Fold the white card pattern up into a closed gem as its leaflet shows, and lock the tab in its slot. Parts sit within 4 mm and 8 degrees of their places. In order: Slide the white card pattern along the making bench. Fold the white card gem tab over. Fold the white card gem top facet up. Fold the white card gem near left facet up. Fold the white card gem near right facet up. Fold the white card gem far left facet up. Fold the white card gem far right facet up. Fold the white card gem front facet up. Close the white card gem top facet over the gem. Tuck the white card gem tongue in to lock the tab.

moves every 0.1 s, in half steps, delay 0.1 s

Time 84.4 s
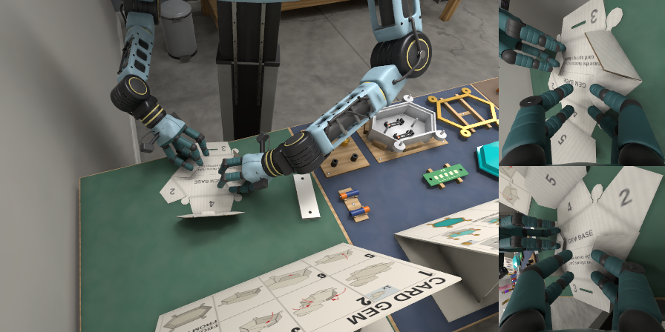C555 R471653366564569467431571514026t519480631i519522632m481523632r481480631e430604460 L492654351429569512570571509022t519519631i519480631m481480631r481517631e585594393

R443456525530500513500m500508501 L497508499500500500500t500506502r500510503
R425458526522494520500i500509500m500495499
R419466515516488521500i500490499m500489498 Lt499507502r500512502
R431480479509476516500i500483498m500489498 Lr500512502
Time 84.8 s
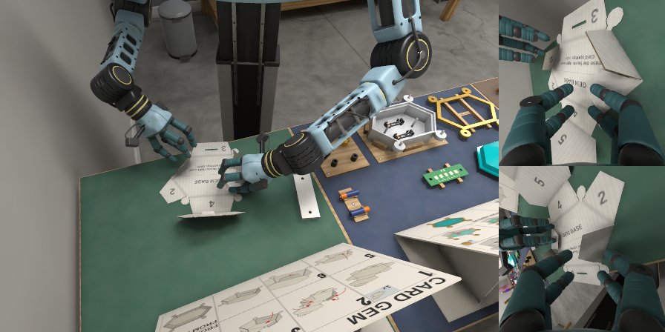C555 R461647370559578479426563524044t519480631i519540634m481530633r481480631e425603458 L492654351429569513570571510023t519519631i519480631m481480631r481517631e585594393

R448492440505468509500i500483497
R464498410502460503500 Lt499507502r500513502
R473500398501458502500
R479502393500458500500m500499500 Lr500513502
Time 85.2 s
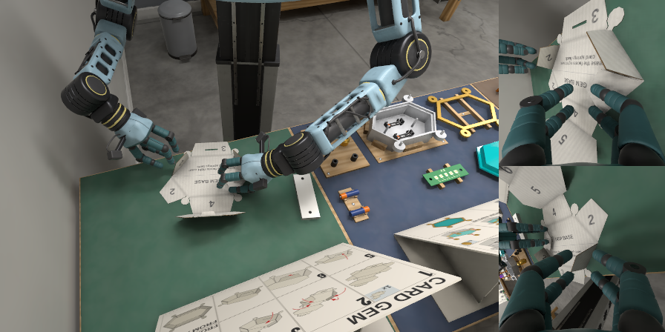C555 R453646361558581492420559511027t519480631i519522631m481521631r481480631e417604444 L492654350429569513570571510023t518520631i519480631m481480631r481518631e585594393

R484508390498458501500 Lr500513502
R496520387499462503500i500499500 Lt500507502r500514502
R507532390497466504500
R515540420497476504500 Lr500515503
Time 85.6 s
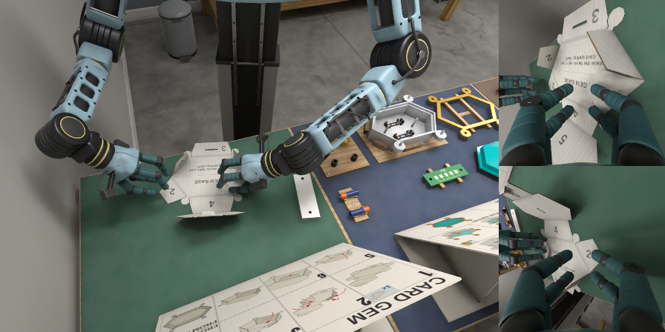C555 R451648342558581507420559492025t519480631i519521631m481521631r481480631e416602418 L492654350429569513570571510023t518520631i519480631m481480631r481518630e585594393

R513540458497488504500 Lt500508502
R510534490
R505526502 Lr500515503
R505516504
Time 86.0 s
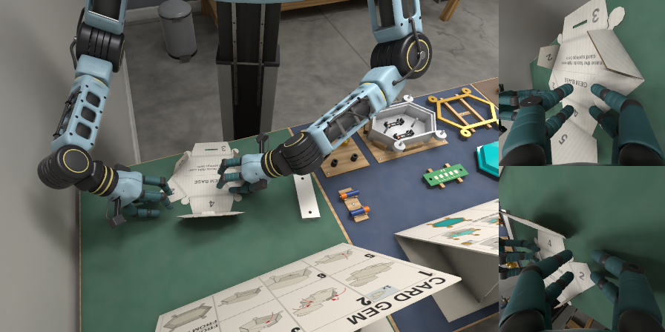C555 R453654335557582511420558485025t519480631i519521631m481521631r481480631e420599405 L492654350429569513570571510024t519520631i519480631m481480631r481519631e585594393

Lr500516503
hold
hold
R504502503
R507502505 Lr500516503
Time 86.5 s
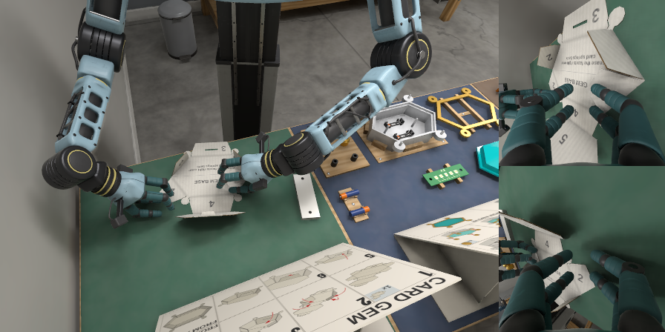C555 R454655335556582510419557485024t519480631i519520631m481520631r481480631e420599405 L492654350429569513570571510024t519520631i519480631m481480631r481519631e585594393

R509502509 Lt499508502r500517503
R512502509
R512500509
R511500508i500501501m500502501
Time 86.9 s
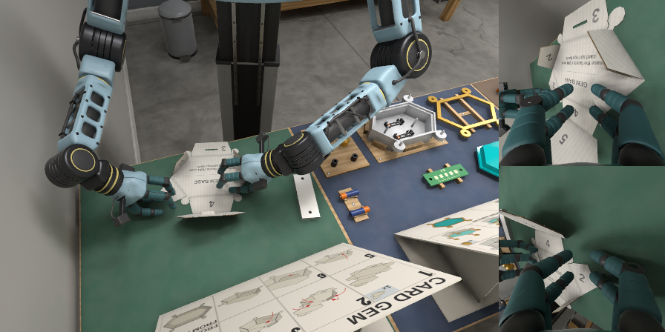C555 R455655336556582510419557485024t519480631i519520631m481519631r481480631e421600406 L492654350429569513570571510024t519520631i519480631m481480631r481519631e585594393

R508500507
Lr500517503
Lr500518503
hold
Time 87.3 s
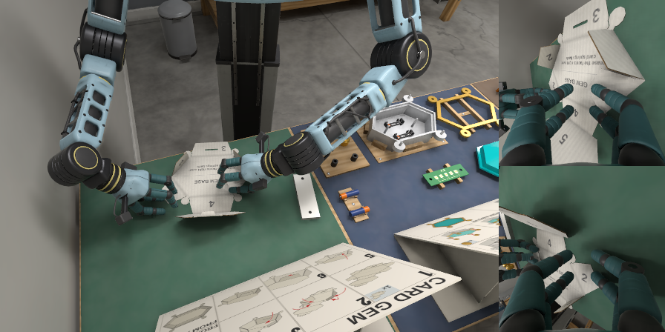C555 R456655337556582510419557484025t519480631i519521632m481521631r481480631e421600407 L492654350429569513570571510024t518520631i519480631m481480631r481519631e585594393

R505502504i500500499
R505500504m500499500 Lt500507501
R505496504
R503492505
R505488504m500497499
R504484503m500496499
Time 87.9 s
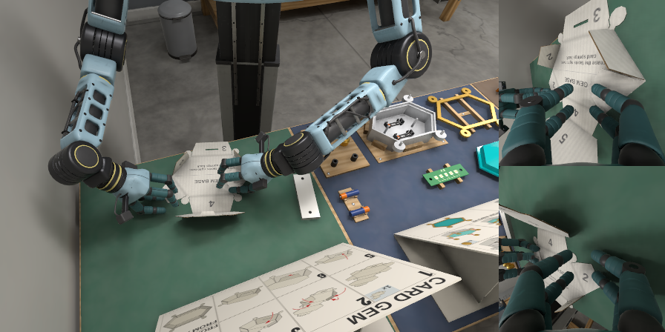C555 R456654337556582510419557484025t519480631i519521631m481523632r481480631e421600407 L492654350429569512570571510024t519521631i519480631m481480631r481520631e586594393

R505482504m500495499 Lr500519503
R507480505m500494499
R508478507
R511480508m500493498
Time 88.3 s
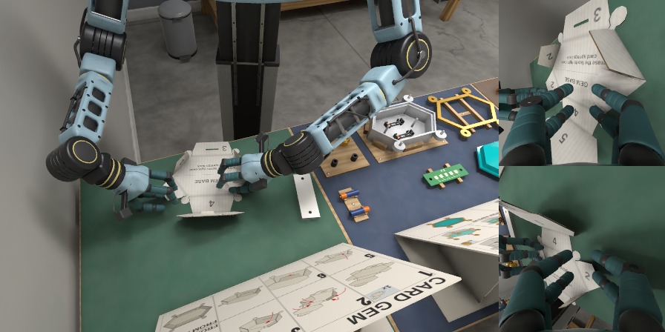C555 R456652337556582510419557484025t519480631i519521631m481524632r481480631e420600408 L492654350429569512570571510024t519521631i519480631m481480631r481520631e586594393

R513482511 Lt499506502
R513484511m500492498
R512488509m500493499
Lt500505501r500519502
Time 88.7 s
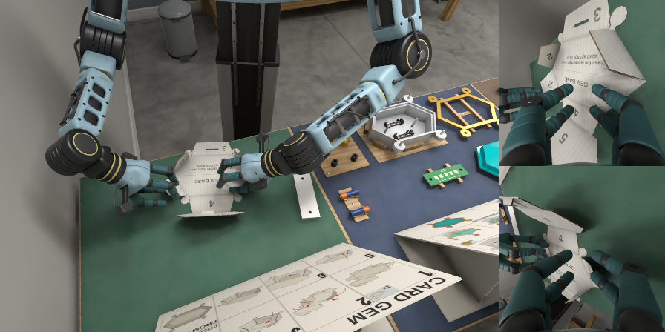C555 R458648339556582510419557484025t519480631i519521631m481520630r481480631e420601409 L492653350429569512570571510024t518521631i519480631m481480631r481520631e586594393

R503498501
Rm500499500
hold
Rm500501501 Lr500520503
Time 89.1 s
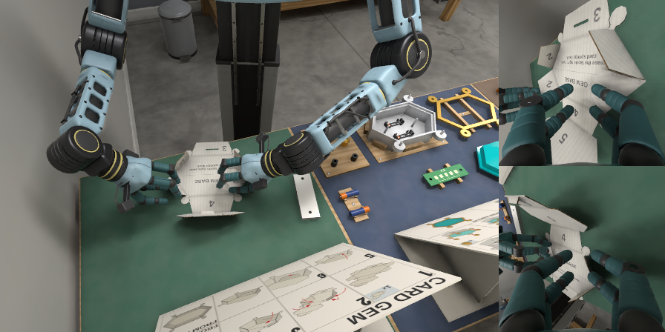C555 R458647339556582510419557485025t519480631i519521631m481516630r481480631e420601410 L492654350429569513570571509024t518521631i519480631m481480631r481520631e585594393

R495502496m500502501
R483506491500502500500m500502501
R476516486500504500500m500502501
R472528483m500502500
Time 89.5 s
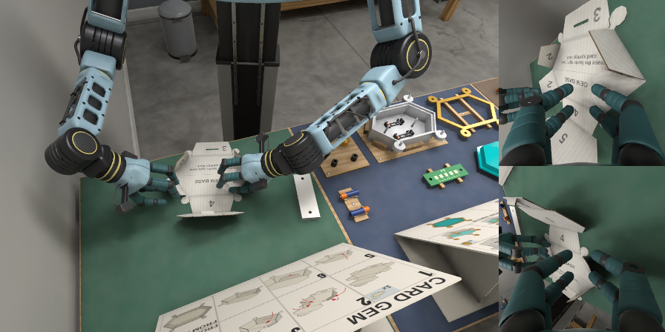C555 R457648338556582510419557485025t519480631i519521631m481518631r481480631e420601409 L492654350429569512570571509024t518521631i519480631m481480631r481520631e585594393

R478534485 Lr500521503
R488536491
R499528498m500501500
R505516504
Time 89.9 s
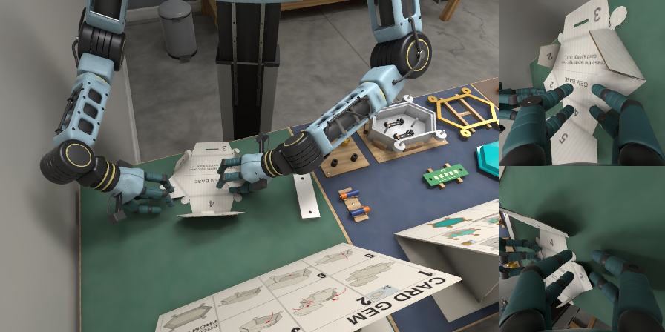C555 R454653336557582510419558486025t519480631i519521631m481520631r481480631e420600407 L492654350429569512570571509024t518521631i519480631m481480631r481520631e585594393

R509500509
R513486511 Lt500504502
R517480514
R521480518
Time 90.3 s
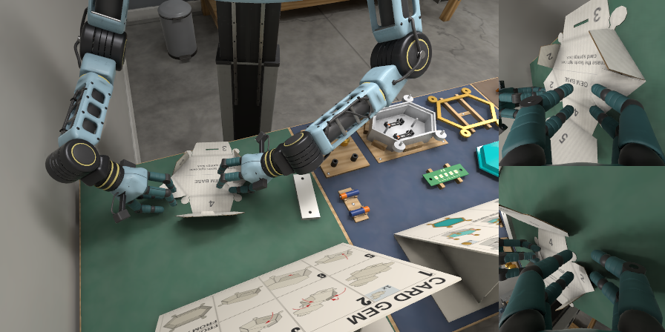C555 R455653337556582509419557486025t519480631i519521631m481520631r481480631e420600408 L492654350429569512570571509024t518521631i519480631m481480631r481520631e585594393

R525484520 Lr500522502
R528490521
R529492523501500497500
R529488523502500492500 Lt500505501
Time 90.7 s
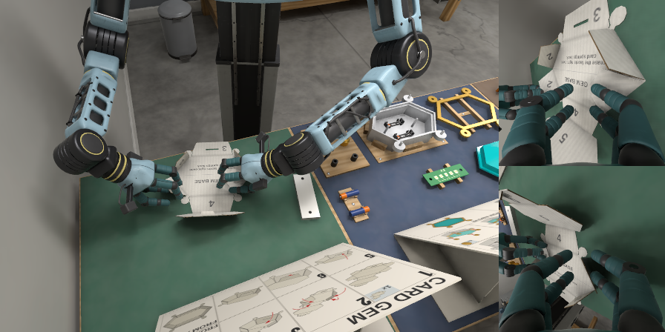C555 R459651341556582509419557486025t519480631i519521631m481521631r481480631e420602411 L492654350429569513570571509024t518520632i519480631m481480631r481520631e585594393

R528486526502500487500
R531488526503500485500
R531496526503500485500m500499500
R531506526503500485500
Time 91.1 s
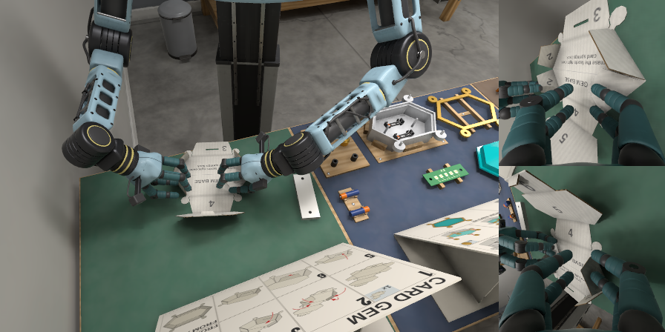C555 R464649345561578510423562487025t519480631i519521631m481521631r481480631e421603415 L492654350429569513570571509024t519520631i519480631m481480631r481520631e585594393

R527514524503500485500
R522518520503500485500 Lt500504501
R517520514508500489500m500499500
R511522508517500493500
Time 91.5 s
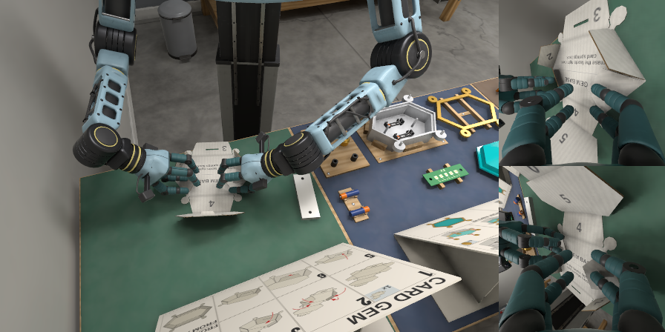C555 R469651349568572511429569488025t519480631i519521631m481520631r481480631e423605418 L492654350429569512570571509024t519520631i519480631m481480631r481520631e585594393

R506520503523500496500 Lr500523503
R504516500520500498500
R502510499516500500500
R502510499513500502500
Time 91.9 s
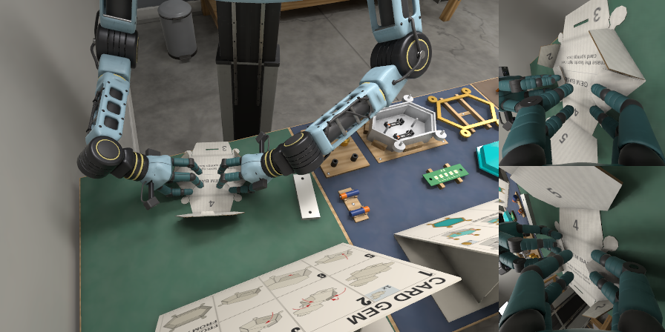C555 R470654349570569519430572496025t519480631i519520630m481519631r481480631e425605414 L492654350429569512570571509024t519520631i519480631m481480631r481520631e585594393

Ri500501501m500501500
Lt500504501
Rm500503500 Lt500504500
Ri500505502m500504501
Ri500506502
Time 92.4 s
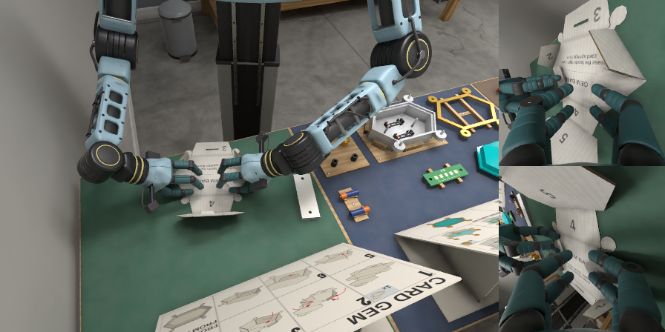C555 R470654349569569522430571499021t519480631i519517630m481518630r481480631e426604412 L492654350429569512570571509025t519521631i519480631m481480631r481520631e585594393

Ri500507503m500505502
R501506502 L502510503497500499500
R501508502i500508503m500505502 L506496503486502496500t500503501
R501512502i500509503m500506502 L513478499475504493500
Ri500510503 L537454484473506485500t500502501r500522502
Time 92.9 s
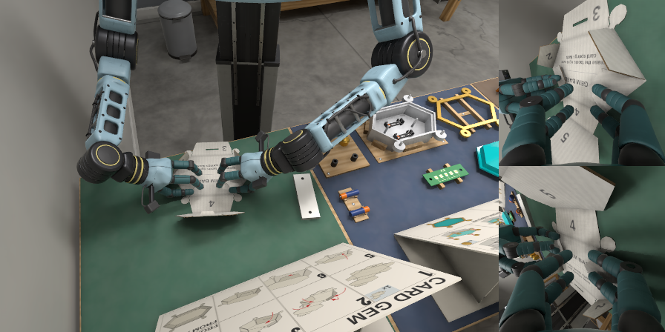C555 R470654349569569522430571499020t519480631i519516630m481517630r481480631e426604412 L492653350430570509571570506026t519523631i519480631m481480631r481523632e586594393

Ri500512503m500509502 L554436474480502477500t500498500
R504508503i500514503m500510502 L549430486489492472500t500497500r500498500
Ri500515503m500511502 L530438513495480475500r500484498
Ri500516503m500511502 L506456547499468482500r500481498
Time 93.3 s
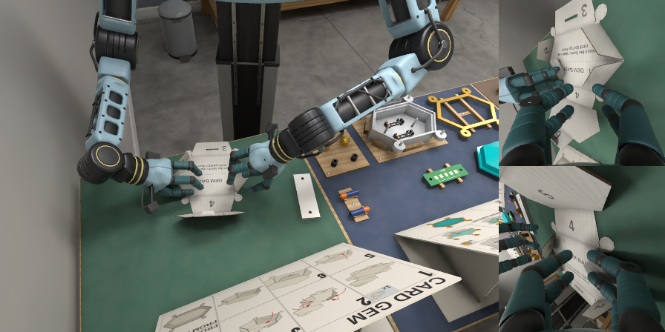C555 R470655349569569522430571499019t519480631i519515630m481516630r481480631e426604412 L499643348439579501579561499025t519521632i519480631m481480631r481538634e593589392

Ri500517504m500512503 L491474569500460488500
Ri500518504m500513503 L480488580502456495500
Ri500519504m500513503 L474492581501454497500r500496499
Ri500520504m500514503 L471496578499454498500r500498499
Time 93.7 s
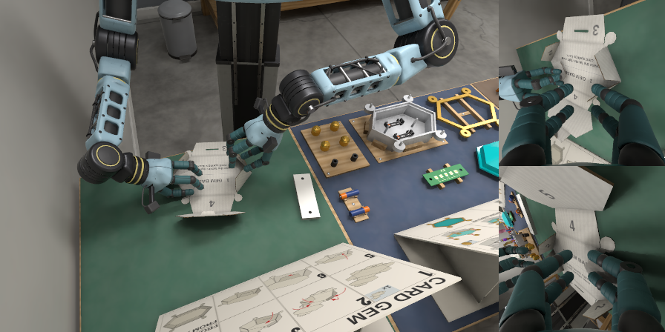C555 R470655349569569522430571499020t519480631i519516630m481517630r481480631e426604412 L498639358446584488582555518024t519521632i519480631m481480631r481522632e597589395

L469500575500454500500
Ri500521503m500514503 L466504570498454501500
Ri500522503m500515503 L464508563498454501500
Ri500522503 L463510560498454501500
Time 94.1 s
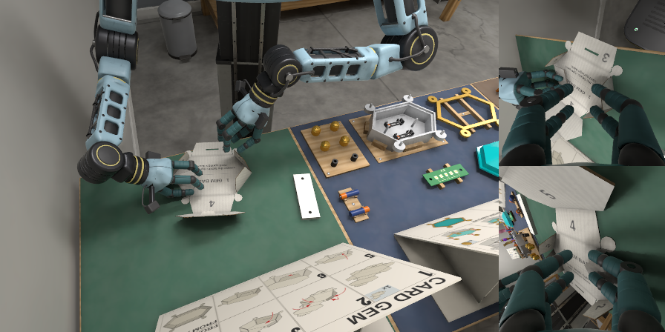C555 R470654349569569522430571499021t519480631i519517630m481518630r481480631e426604412 L493639370452584474574555539024t519521632i519480631m481480631r481520631e594596404

Ri500523503m500516503 L461512556498454501500
L460514555498454501500
Ri500524503 L460514552497454502500
Rm500516503 L457516549497454502500
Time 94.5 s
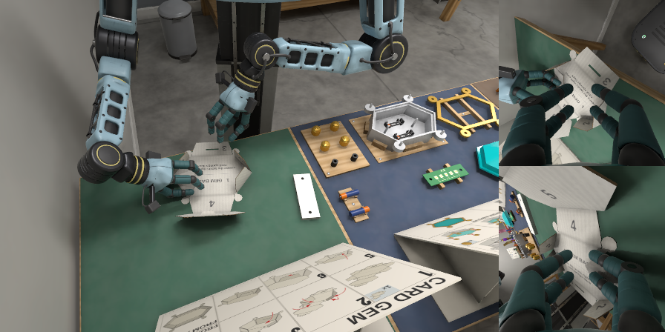C555 R470654349569569522430571499022t519480631i519517630m481519630r481480631e426604412 L487641379460583462561555556024t519521632i519480631m481480631r481520631e584604414

Ri500525503 L454520544497454502500e426526555
Rm500517503 L446526539498454501500
Ri500526503m500517504 L438532532498456501500
L429540524498456501500
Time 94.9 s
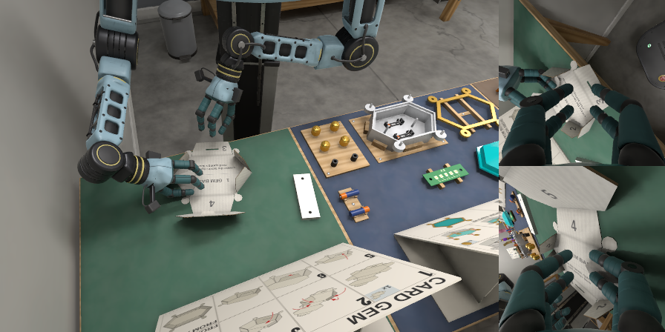C555 R470654349569569522430571499022t519480631i519518630m481519630r481480631e426604411 L479645386471582451543557570024t519521632i519480631m481480631r481520631e572609424

Ri500526503 L427546518498458501500
Ri500527503 L445544508501470502500
Rm500518503 L470540500
L492540498
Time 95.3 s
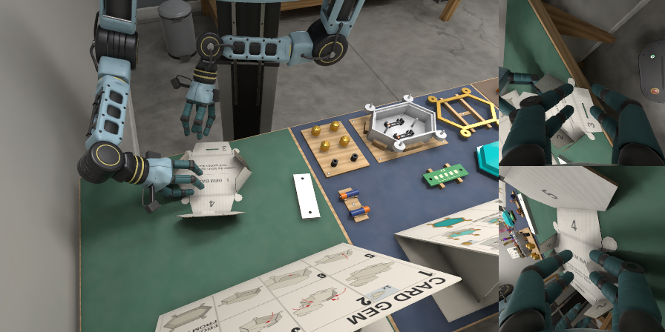C555 R470654349569569522430571498023t519480631i519518631m481519631r481480631e426604411 L468652389482582445527558577024t519521632i519480631m481480631r481520631e555610430

Ri500528503 L501540497500500500500
L503528496
Ri500528503 L501516497
Ri500528503m500518503
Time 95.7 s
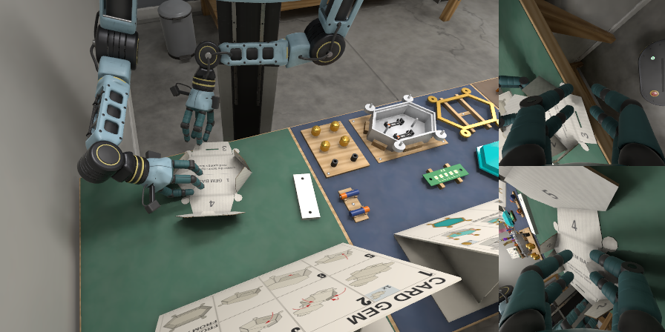C555 R470654349569569522430571498023t519480631i519519631m481520631r481480631e426604411 L468658388483582445526558577024t519521632i519480631m481480631r481520631e553609430

Ri500529502
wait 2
Ri500529502 L501506493501498502500
Ri500530502m500519503 L500512488
L501512481
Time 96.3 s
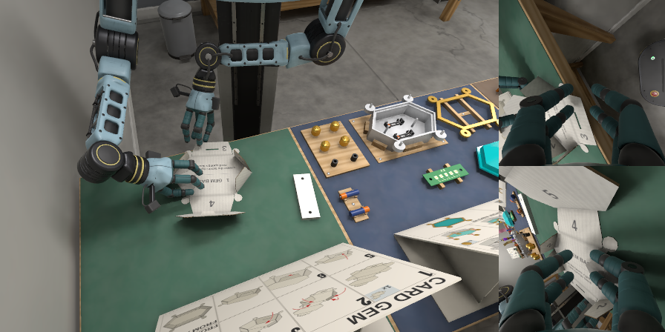C555 R470654349569569522430571498023t519480631i519519631m481520631r481480631e426604411 L468658388482582445526558578024t519521632i519480631m481480631r481520631e553609430

L501504477
L500488479
Ri500531502 L501474486e502500487
L501466490
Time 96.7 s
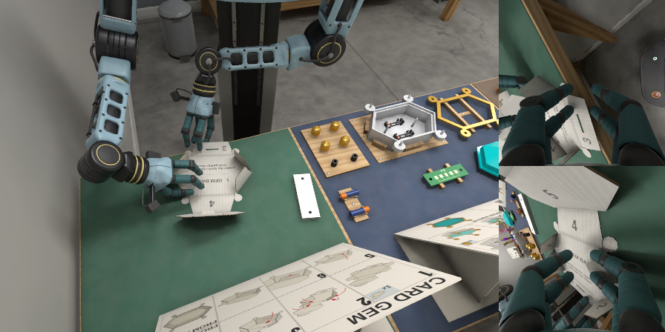C555 R470654349569569522430571498024t519480631i519519631m481520631r481480631e426604411 L468659385482582445525558578024t519521632i519480631m481480631r481520631e553609429

L501464490
L505466484
Ri500532502 L510470481
L518478474r500498500
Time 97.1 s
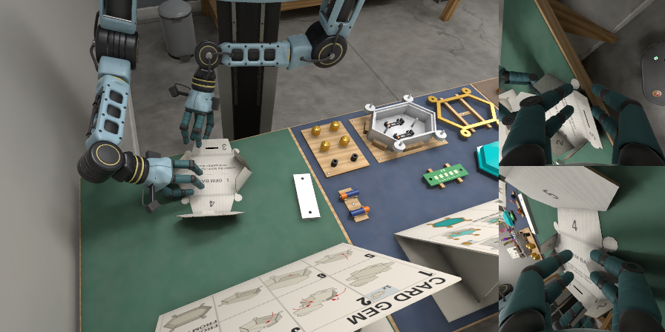C555 R470654349569569522430571498024t519480631i519519631m481520631r481480631e426604411 L468653383482582445525558578024t519521632i519480631m481480631r481522631e553609427

L526488469
L533490465492500502500
Ri500532501 L540490466482500505500r500497500
L540492466473500508500r500497499
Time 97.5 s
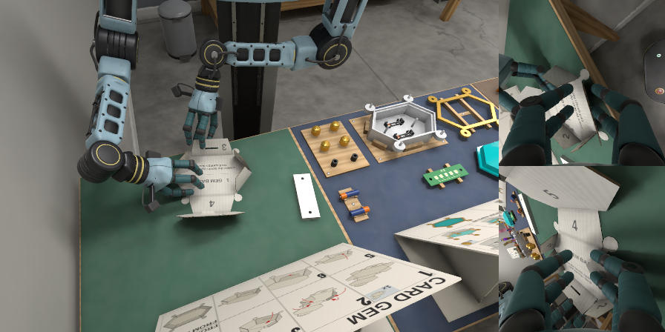C555 R470654349569569522430571498024t519480631i519519631m481520631r481480631e426604411 L472650379482581445525558577024t519521632i519480631m481480631r481522632e557610426

L537496468471500509500r500496499
Ri500533501m500519502 L526504469469500510500
L518512471471500509500r500497499
L510518476473500508500
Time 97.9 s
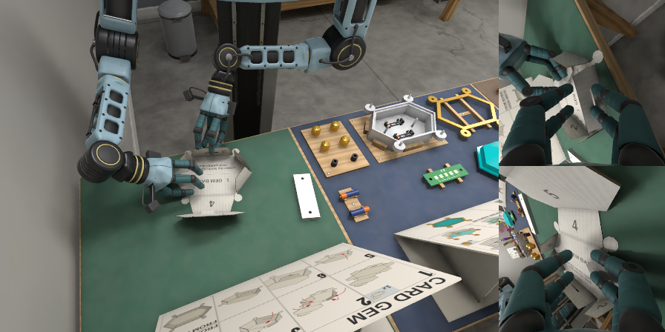C555 R471654349569569522430571498024t519480631i519520631m481520631r481480631e426604411 L479649374478571433522571567024t519521632i519480631m481480631r481520631e565610426

L507520480474500507500
L503520485479500507500
L502518487482500505500
L501518490
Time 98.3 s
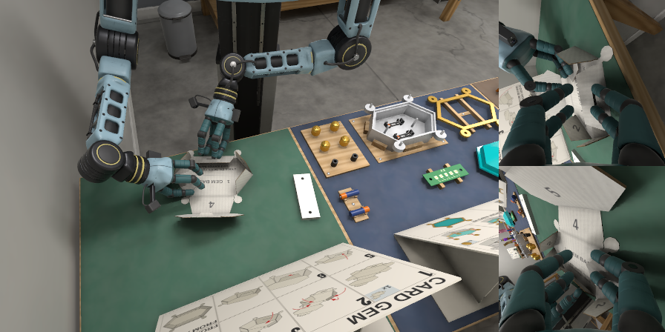C555 R471654349569569522430571498024t519480631i519520631m481521631r481480631e426604412 L480652371475559423517581556024t519521632i519480631m481480631r481521631e568609426

L502516492
Rm500518502 L501512493497500499500r500495499
Lr500499500
R497518504503500501500 Lt500501500
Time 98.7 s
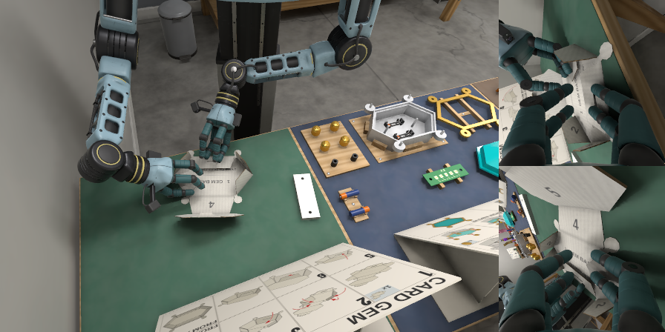C555 R471654349569569522430571498025t519480631i519520631m481521631r481480631e426604412 L480654370474555420516584552023t519520631i519480631m481480631r481517630e568609425

Lr500501501
Lr500502501
Lt500502500r500503501
Li500511498m500511498
Rm500517502 Li500515495m500515495
Li500515495m500515495
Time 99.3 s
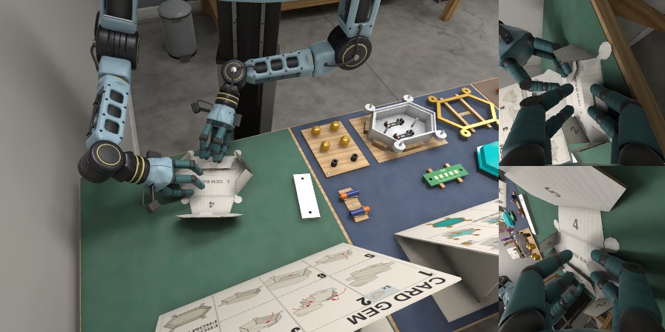C555 R471654349569569522430571498025t519480631i519520631m481521631r481480631e426604411 L480654370474554420516584552021t519519631i519482631m481482631r481517630e568609426

Ri500533501 Li500514494m500514494
Li500514493m500514493
Li500512493m500512493
Li500508494m500508494
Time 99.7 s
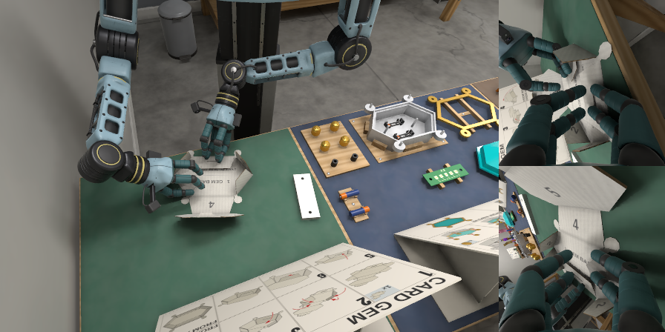C555 R471654349569569522430571498025t519480631i519520631m481521631r481480631e426604411 L480654370474554420516584552003t519519631i519500624m481500625r481517630e568609426

hold
hold
L499504498
hold
Rm500516502
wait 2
R493500504488504502500
R488480500475506505500
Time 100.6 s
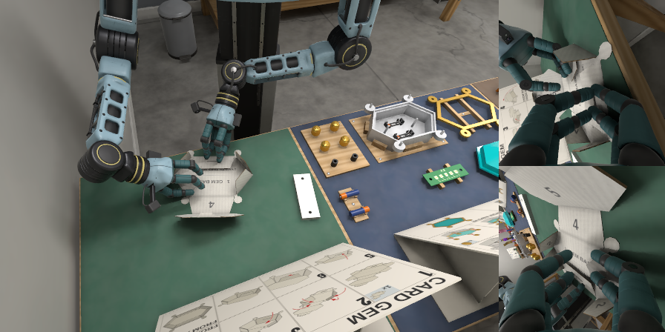C555 R471654349569569522430571498025t519480631i519520631m481521631r481480631e426604411 L480654370474554420516584552000t519519631i519508619m481507619r481517630e568609426

R471456489471506514500 Li500502497m500503496
R460440477477504524500i500525500m500510501
R464430472486502536500i500512499m500495499
R479430479490500540500i500482500m500487498
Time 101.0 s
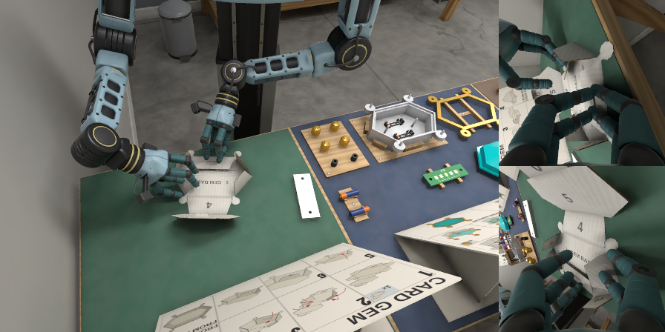C555 R467648347565576510425565491052t519480631i519547633m481535633r481480631e422605417 L480654369474555420517584552000t519519630i519509617m481508618r481517630e568610426

R491450489494500531500i500473499m500487498
R498474497i500475498m500491499
Ri500485498
hold
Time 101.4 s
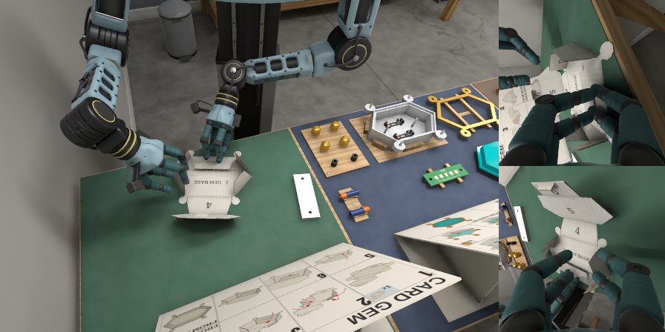C555 R464639344550587506414550489032t519480631i519528632m481523631r481480631e420603414 L480654369474555420517584552000t519519630i519509616m481509616r481517630e568609426

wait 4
R502498503
hold
hold
hold
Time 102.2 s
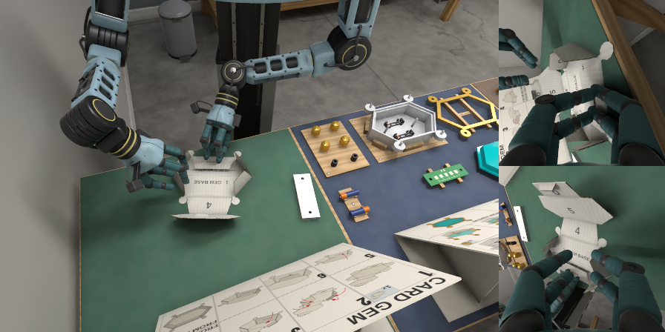C555 R464639344550587506414550488025t519480631i519521631m481520631r481480631e420603414 L480654369474555420517584552000t519519630i519509616m481509616r481517630e568609426

Rr500499500
R501500502t500489502i500511502m500511502r500488502
Rt500463501i500536501m500537501r500463501
Rt500442491i500559491m500560491r500441491
Rt500442481i500560481m500560481r500443483
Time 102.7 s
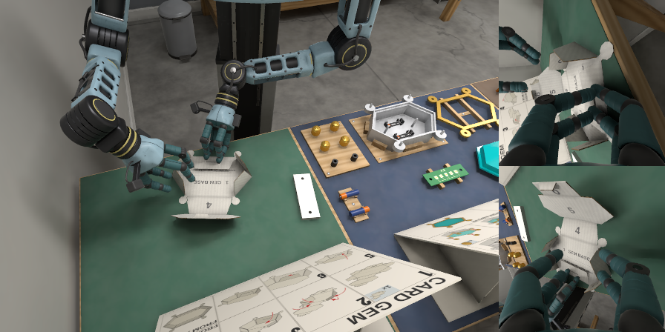C555 R464639344550587506414550488069t519456634i519541634m481541634r481459634e420603414 L480654369474555420517584552000t519519630i519509616m481509616r481517630e568609426

Rt500462481i500543479m500543479r500457480
Rt500482487r500477485
hold
hold
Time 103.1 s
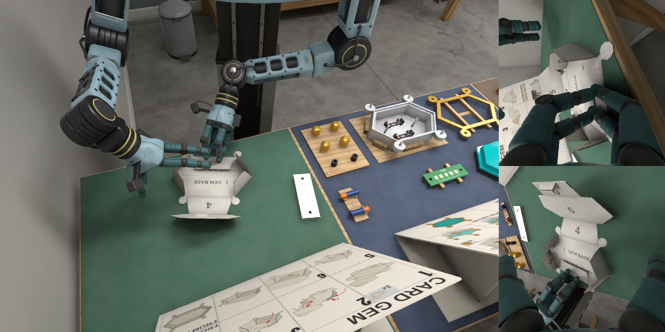C555 R464639344550587506414550488112t519407614i519592615m481593615r481407615e420603414 L480654369474555420517584552000t519519630i519509616m481509616r481517630e568609426

R506500519503502514500
R513500536507504526500
R518502552512506537500
R521502555513508539500
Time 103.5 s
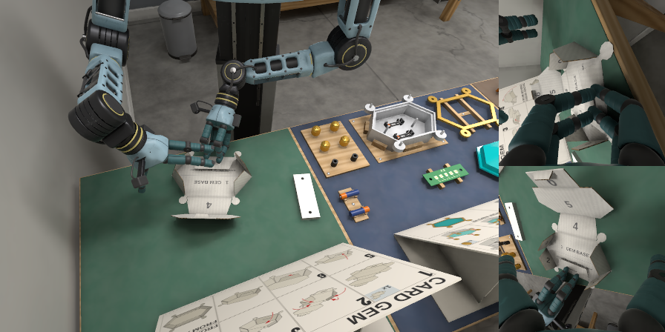C555 R465639347542590507410542491112t519408615i519593614m481594613r481405613e420603415 L480654369474555420517584552000t519519630i519509616m481509616r481517630e568609426

R525504557512508542500e500500496
R530506554513508539500e495494487
R551512547509506529500e499492473
R570518534508504518500e516496471
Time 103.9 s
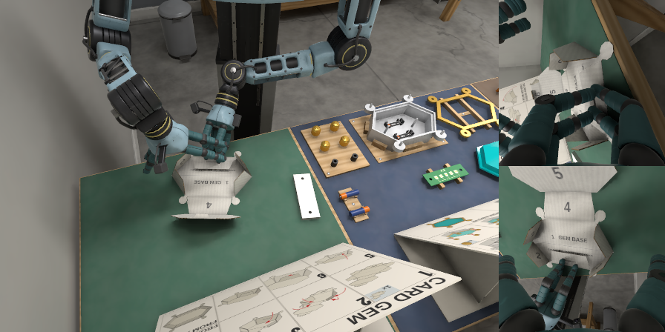C555 R468640357520597512402521497112t519408615i519593614m481594613r481405613e420603415 L480654369474555420517584552000t519519630i519509616m481509616r481517630e568610426

R560516521e520500478
hold
R514502504
hold
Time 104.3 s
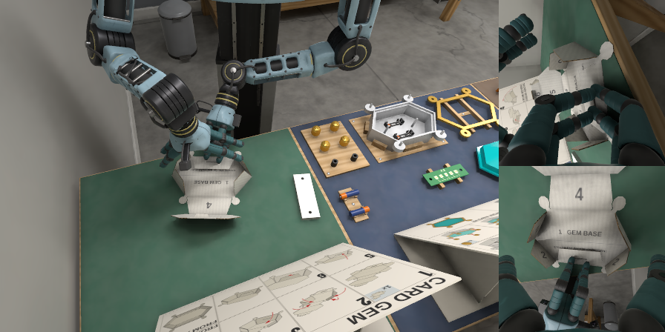C555 R477643360515598514401515499112t519408615i519593614m481594613r481405613e422603411 L480654369474555420517584552000t519519630i519509616m481509616r481517630e568610426

R501500502500500500500
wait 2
R500518500499502498500
R498536501500504496500
R497552499501508493500
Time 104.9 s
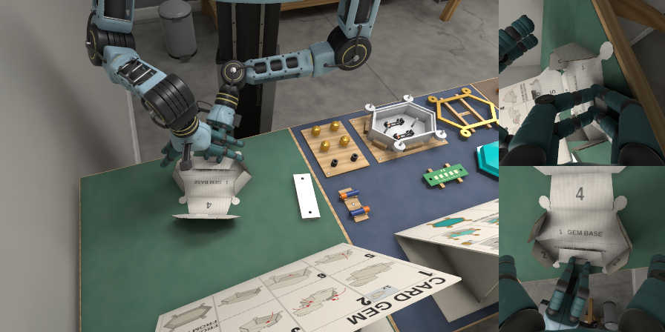C555 R477643360515598514401515499112t519408615i519593614m481594613r481405613e422603411 L480654369474555420517584552000t519519630i519509616m481509616r481517630e568610426

R497552499499508494500
R507538501
R519522501
R531508501
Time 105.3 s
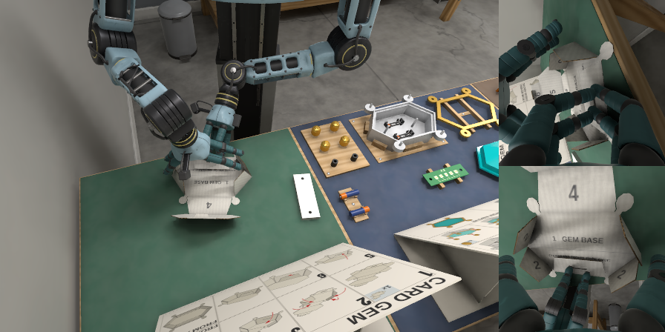C555 R477651360519597514402518503112t519408615i519593614m481594613r481405613e422604414 L480654369474555420517584552000t519519630i519509616m481509616r481517630e568610426

R535504501
R534502499
R532504500501500502500
R523510501500498509500
